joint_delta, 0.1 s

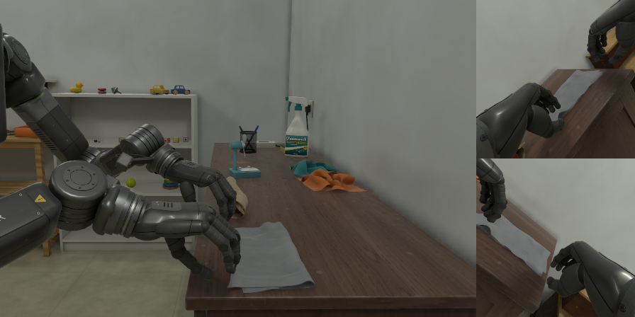R joints 28 39 -50 118 -9 -59 60, 509 -132 848, 49 7 -87, 86 12 50, 20, tips 15 29 124, 21 64 125, 4 64 126, -12 64 122, -28 67 109. L joints 26 26 -41 115 9 -58 31, 502 61 848, 37 -15 -92, -84 36 -40, 20, tips 15 -29 124, 21 -64 125, 4 -64 125, -13 -65 122, -28 -66 110. Torso joints 277. Base. Camera 519 -664 1108, 4 98 -18, 100 -3 1

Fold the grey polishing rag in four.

R511519501514544499485499t500500500i500500500m500500499r500500500l500500500 L517512497504543490483499t500500500i500500500m500500500r500500500l500500500
